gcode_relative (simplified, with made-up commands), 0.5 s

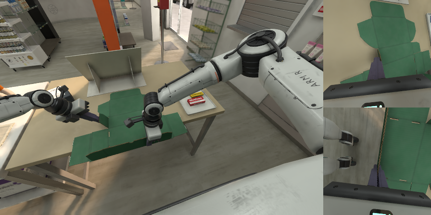R 406 -39 825, 0 14 -99, 100 1 0, 3. L 595 184 849, 20 -42 -89, -8 -91 41, 0. Base. Head -17 48. Camera 145 -23 1358, 64 -19 -74, -29 -96 0

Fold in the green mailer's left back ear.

T1 G91 G1 X-0.6 Y-0.3 Z0.3 A0.0 B0.0 C0.0 S0.3
T2 G91 G1 X0.7 Y-53.8 Z-4.8 A11.0 B-0.1 C2.4 S0.0
